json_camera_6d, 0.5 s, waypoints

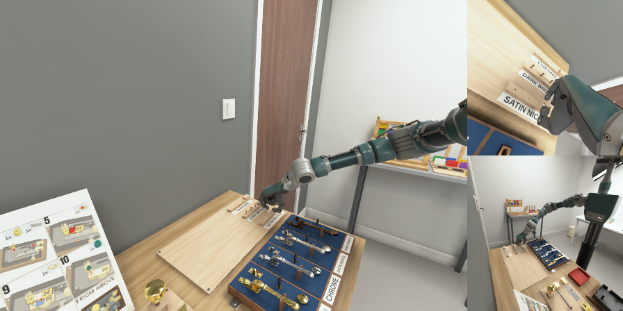R 150 222 846, 2 94 34, -80 -19 57, 6, tips 17 32 106, 18 62 107, 6 44 74, -10 40 66, -21 39 59. Base. Camera 484, 1 -95 -30
{"arm": {"position": [0.150, 0.222, 0.846], "rotation": [-0.602, 0.286, -0.746, -0.798, -0.191, 0.571], "gripper": 0.006, "thumb": [0.017, 0.032, 0.106], "index": [0.018, 0.062, 0.107], "middle": [0.006, 0.044, 0.074], "ring": [-0.010, 0.040, 0.066], "little": [-0.021, 0.039, 0.059]}, "base": [0.000, 0.000, 0.000]}

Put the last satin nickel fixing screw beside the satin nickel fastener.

{"arm": {"position": [0.149, 0.222, 0.846], "rotation": [-0.602, 0.287, -0.745, -0.798, -0.192, 0.571], "gripper": 0.000, "thumb": [0.017, 0.037, 0.106], "index": [0.018, 0.056, 0.108], "middle": [0.006, 0.044, 0.074], "ring": [-0.010, 0.040, 0.066], "little": [-0.021, 0.039, 0.059]}, "base": [0.000, 0.000, 0.000]}
